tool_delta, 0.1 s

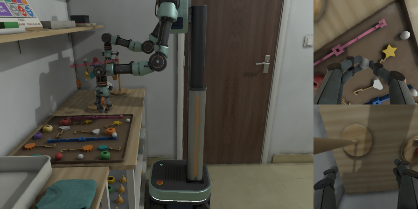R -372 353 1881, 0 100 0, -7 0 -100, 126, tips 0 -75 146, 12 74 147, -12 74 147. L -315 489 1326, -2 100 2, 85 2 -52, 13, tips 0 14 145, 12 -16 146, -12 -15 146. Base. Camera 1390, -1 33 94, 100 2 0

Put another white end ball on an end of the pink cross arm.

R501500500500500500500 L550526501504499500488t500489495i500510497m500508497
